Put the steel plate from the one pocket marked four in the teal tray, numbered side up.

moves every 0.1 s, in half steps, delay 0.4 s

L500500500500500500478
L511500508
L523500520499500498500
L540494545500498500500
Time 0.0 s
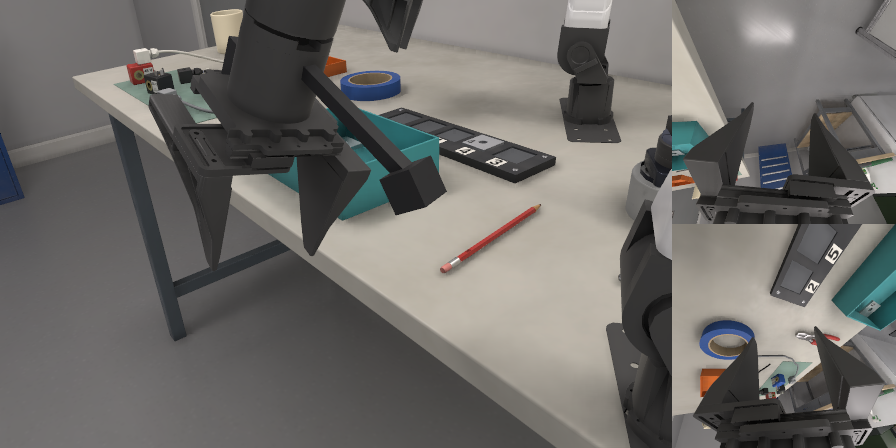C529 R520553486461592495481486403075 L481555339462592512418473450075

L554486573502498504500
L563482600505498506500
L567484616507500505500
L570484622508500507500
L572482623508498507500
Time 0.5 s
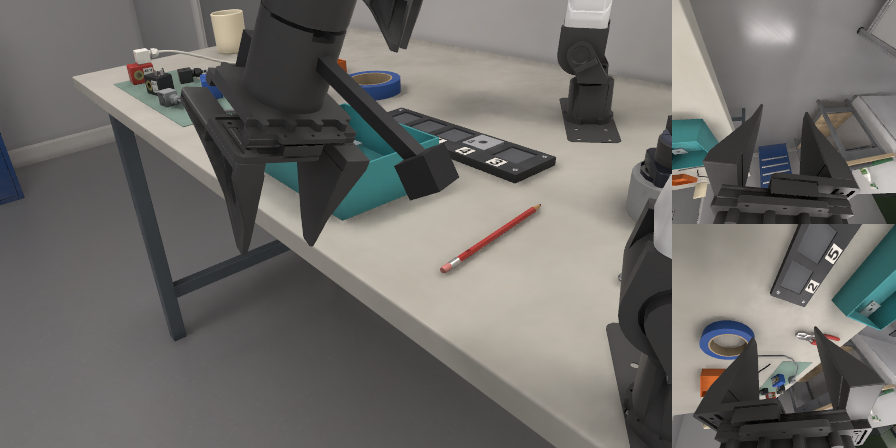C529 R520553486461592495481486403075 L486554346462592513418473449053

L573486620510498506500
L575490619509498504500
L573492620512500505500
L573494624513500504500
L576498625516500505500
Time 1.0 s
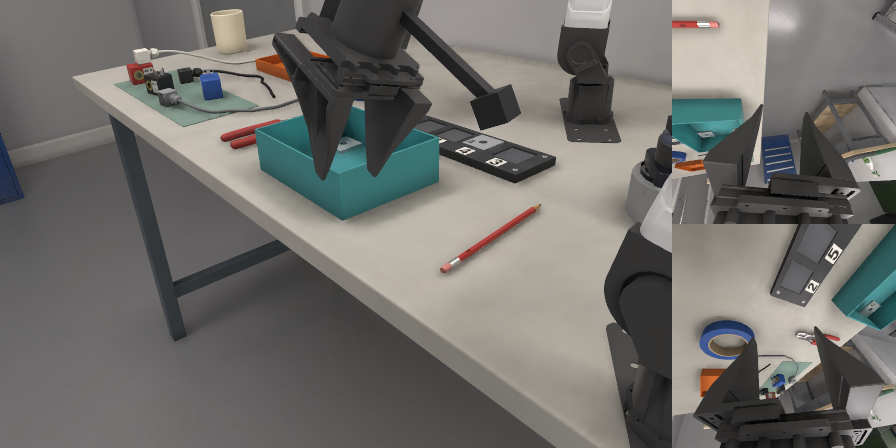C529 R520553486461592495481486403075 L500552371458589518420473447053

L577500627518500505500
L578502624518500505500
L579506624519500502500
L579512624521500501500
L579520624522502500500
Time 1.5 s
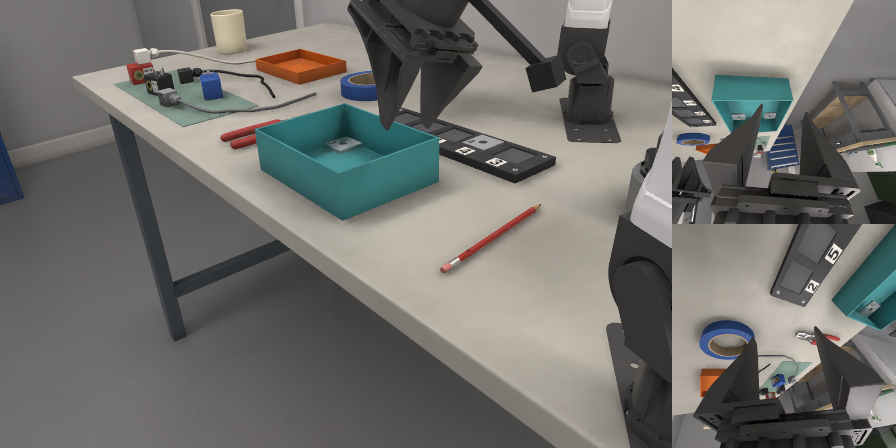C529 R520553486461592495481486403075 L516551396455585527421476444053

L577526623524502499500
L574534622525502496500
L570548610524502495500
L569568589522504491500
L556572564518504491500
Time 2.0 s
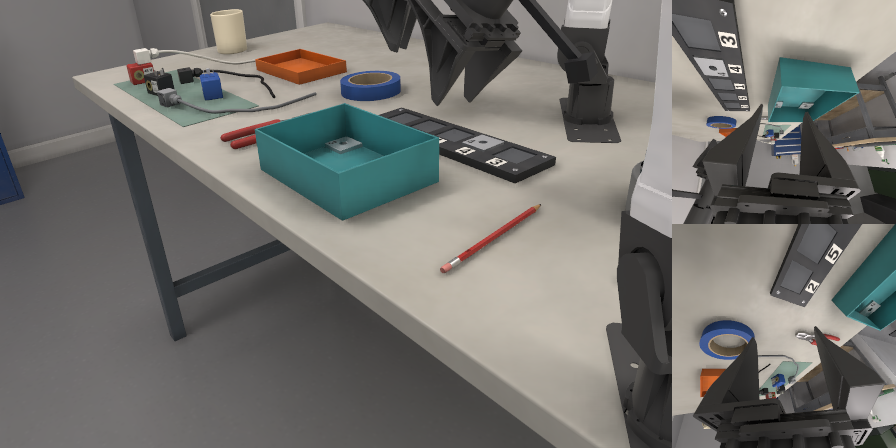C529 R520553486461592495481486403075 L532554421455581539420484442053

L539562543515504490500
L524548522508502494500
L515534508
hold
hold
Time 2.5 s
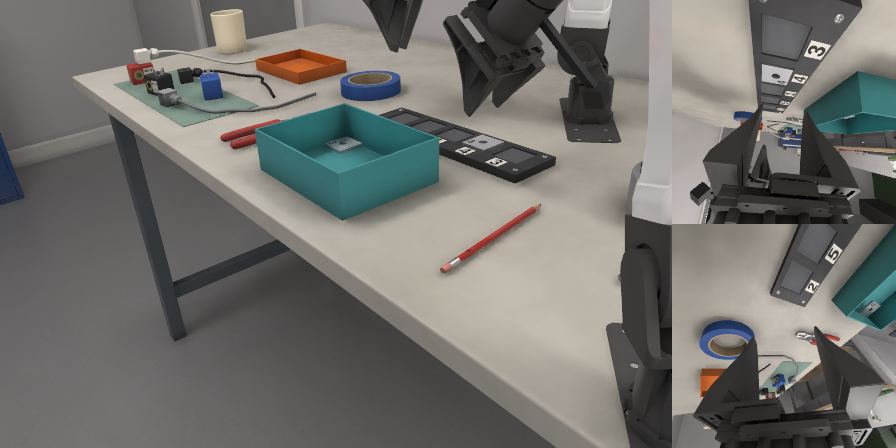C529 R520553486461592495481486403075 L544565438460575552419498442053

L507520496
L504532498497504499500
L503544501496508502500
L501552502
L501552502498508501500
L502548499
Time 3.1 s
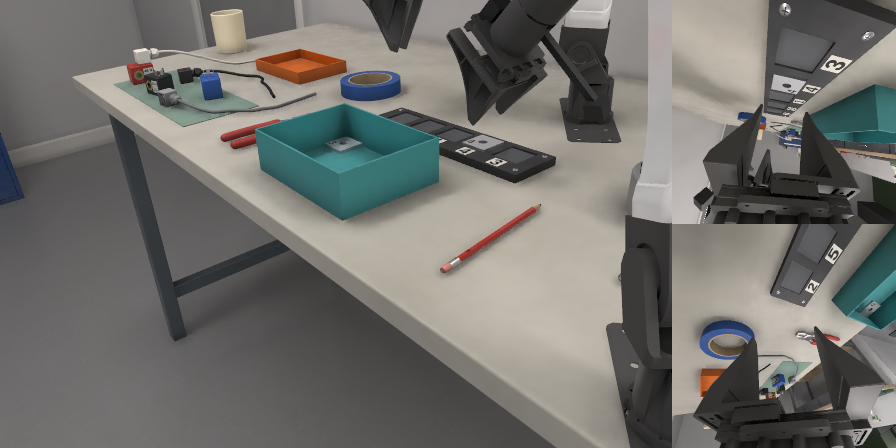C529 R520553486461592495481486403075 L545567440461575554419500442053

L501542497
L500536496
L500532496
hold
L497530495
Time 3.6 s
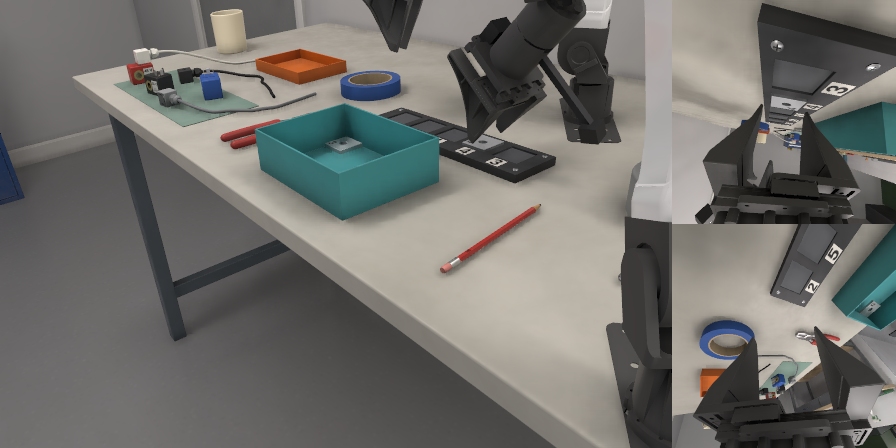C529 R520553486461592495481486403075 L545574440463574556416499445053

hold
hold
L500530496496500500475
hold
L496530493
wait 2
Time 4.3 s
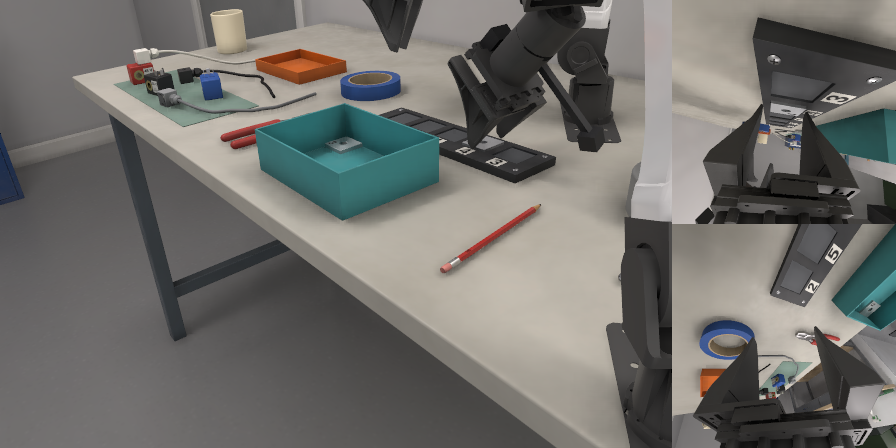C529 R520553486461592495481486403075 L545575440463574556416499446053

hold
L498494501499500498500
L493456508502500499500
L485422505
L473392504506502499500
L451380500
L430384495
L411414484509500500500
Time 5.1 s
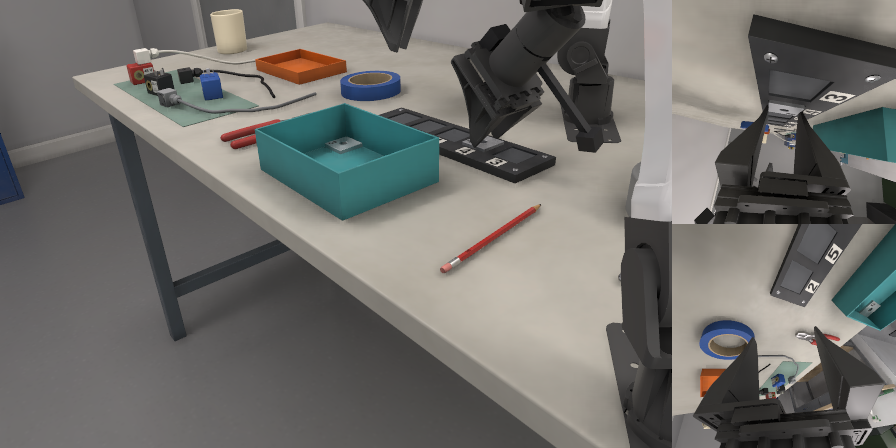C529 R520553486461592495481486403075 L544574440462574555416498445039

L401446471
L394466470
L390476468503502501500
L388484469
L388490469
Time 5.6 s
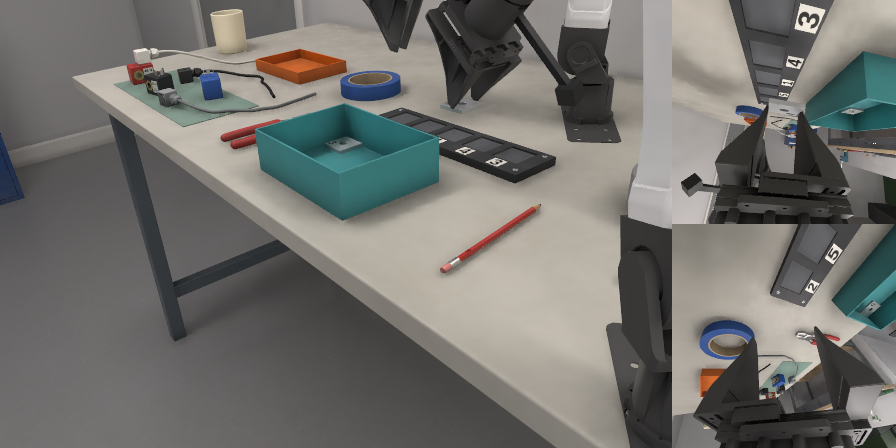C529 R520553486461592495481486403075 L532558437463574556416498446039

L398504470
L411514475503500501500
L431514483
L450512489
L470510495
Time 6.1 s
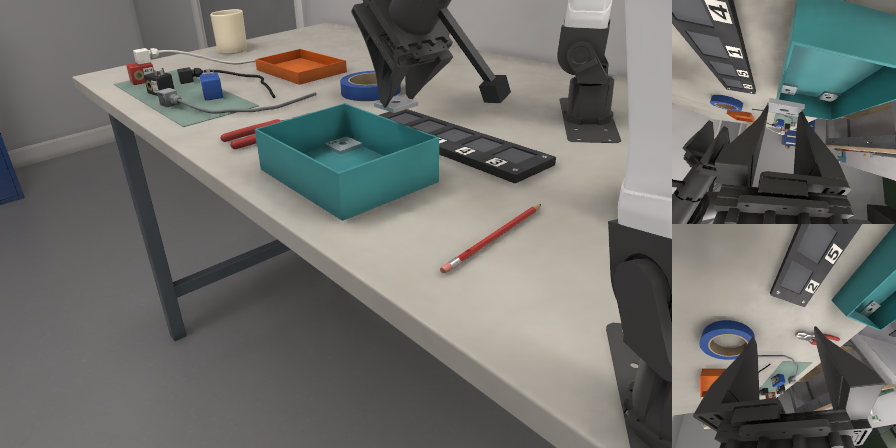C529 R520553486461592495481486403075 L509557430464575555415498447039

L485512496
hold
hold
L497532499499500498500
L498554496
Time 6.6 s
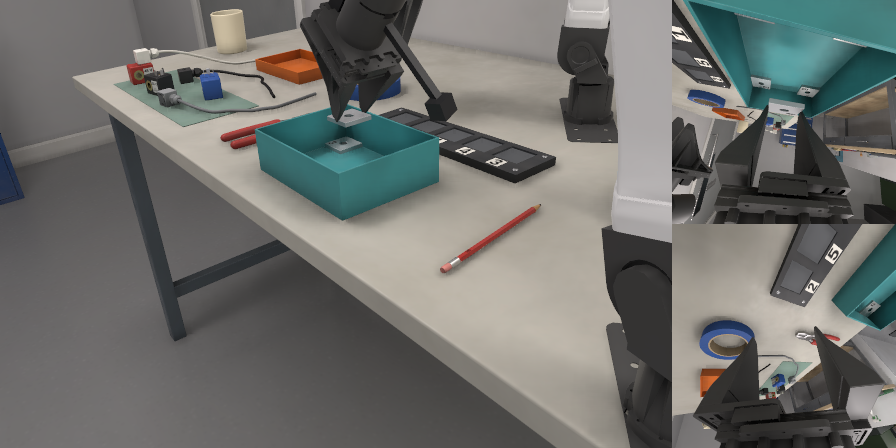C529 R520553486461592495481486403075 L498559426463574556416499446039

L496572496
L494576496
L493570499
L496562500
L497550499
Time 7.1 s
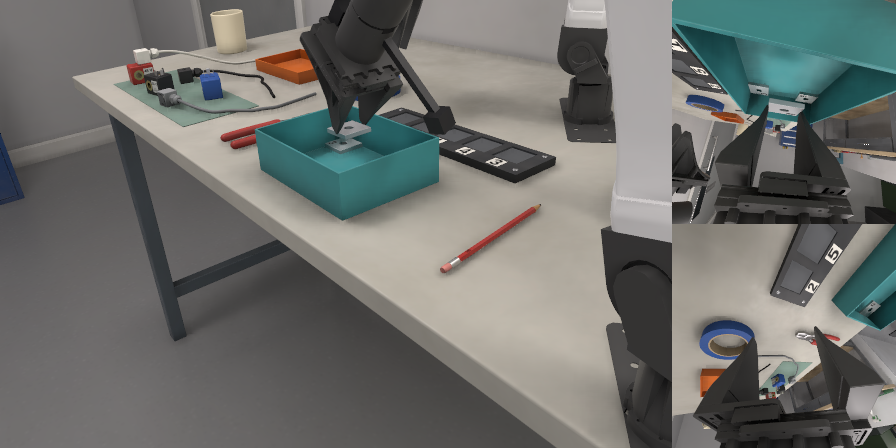C529 R520553486461592495481486403075 L499566426464575555415499447039

L497542499
L496532500
L496526502
hold
hold
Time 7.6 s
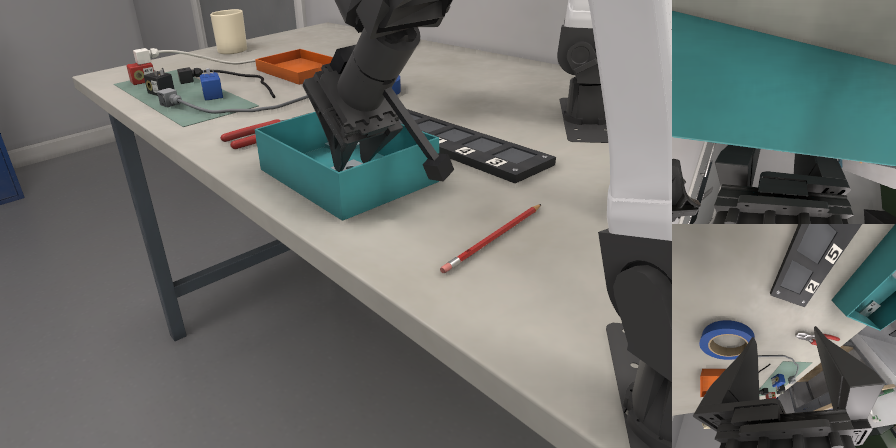C529 R520553486461592495481486403075 L498577425464575555416499446039

hold
L502524490495502498516
hold
hold
hold
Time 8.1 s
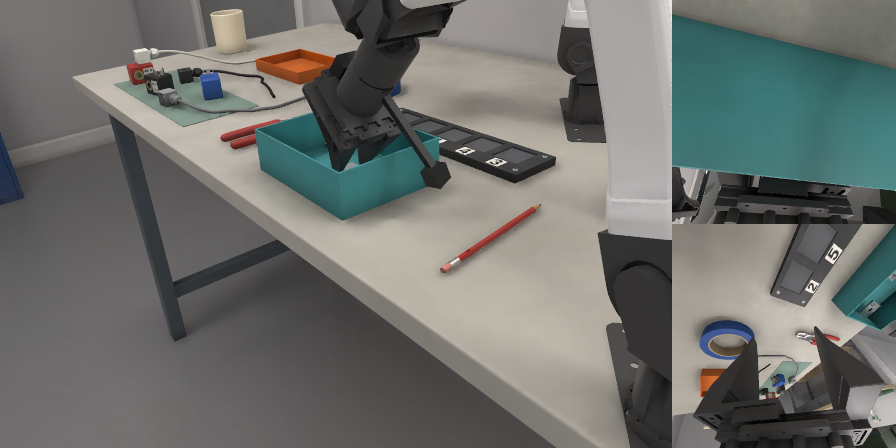C529 R520553486461592495481486403075 L498577426463573557416499446039

L500516496497500499500
L496486500500500500500
L493454504504500500520
L494420505
L495388507
L496368506
L501364497
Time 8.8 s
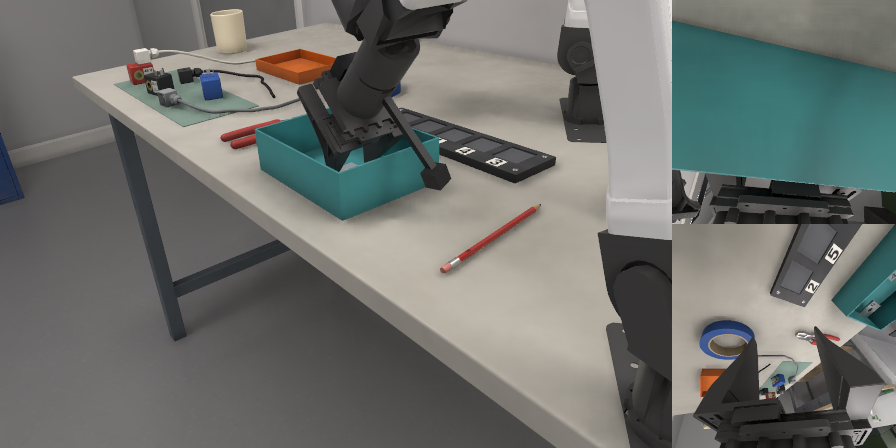C529 R520553486461592495481486403075 L498577426463574557415499447057

L512372479506500504500
L523388462
L532422444500498500500
L537456435496498497500
L536478442
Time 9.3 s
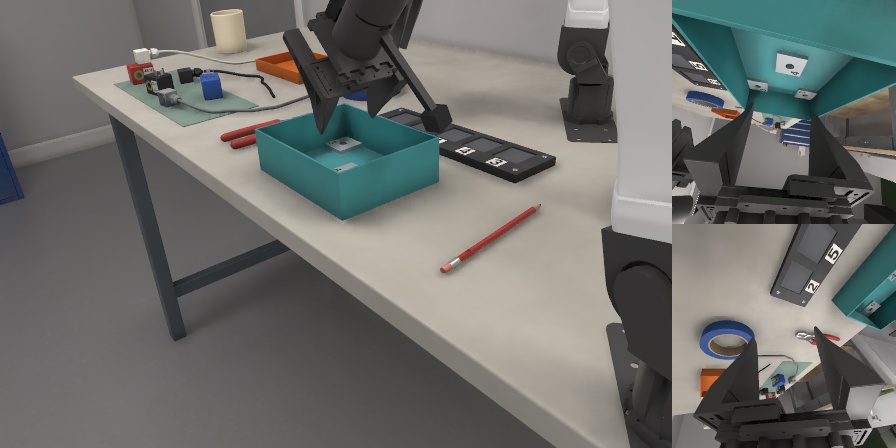C529 R520553486461592495481486403075 L498556425463573558415499447075

L530492452
L519498471497500499500
hold
L508502489
hold
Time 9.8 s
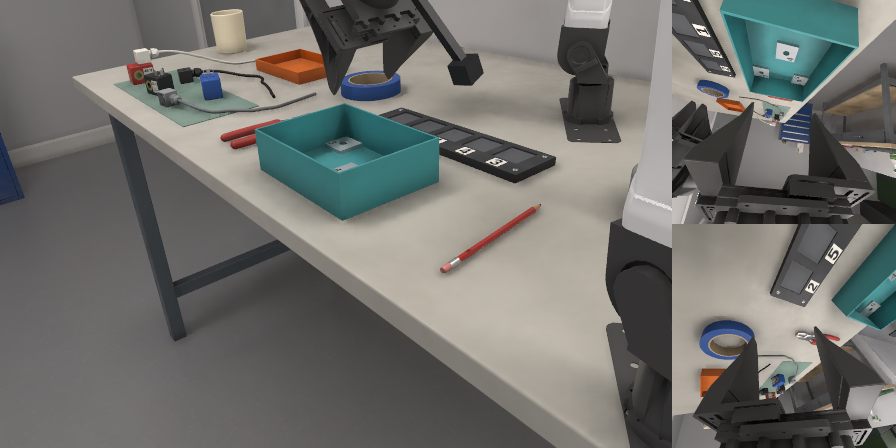C529 R520553486461592495481486403075 L504546414463573557416499446075

hold
hold
hold
hold
hold
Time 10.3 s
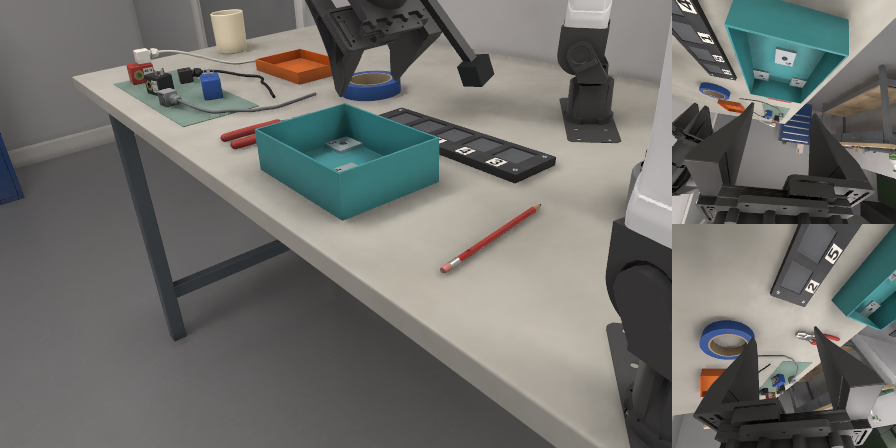C529 R520553486461592495481486403075 L505546413463574557416499446075

hold
hold
hold
hold
hold
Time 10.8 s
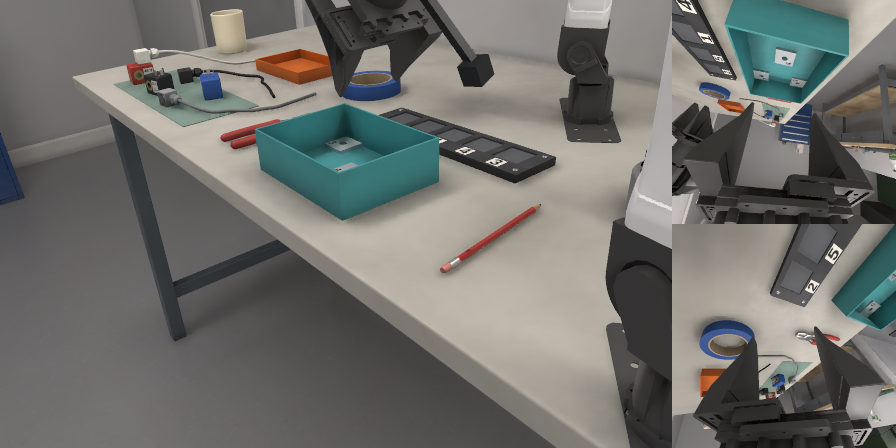C529 R520553486461592495481486403075 L505546413463574557416499446075

hold
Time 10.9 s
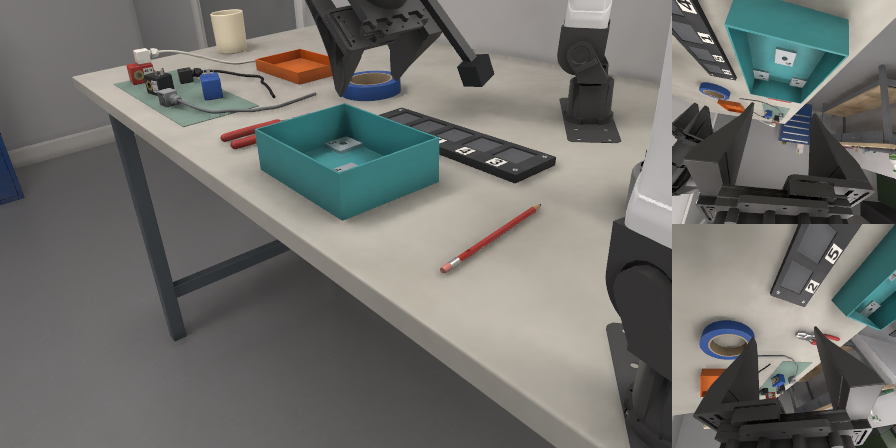C529 R520553486461592495481486403075 L505546413463574557416499446075

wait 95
L504498494
hold
hold
hold
hold
hold
hold
hold
hold
hold
hold
hold
hold
hold
hold
hold
hold
hold
hold
hold
hold
hold
hold
hold
hold
hold
hold
hold
hold
hold
hold
hold
hold
hold
hold
hold
hold
hold
hold
hold
hold
L504498494498498501500
done
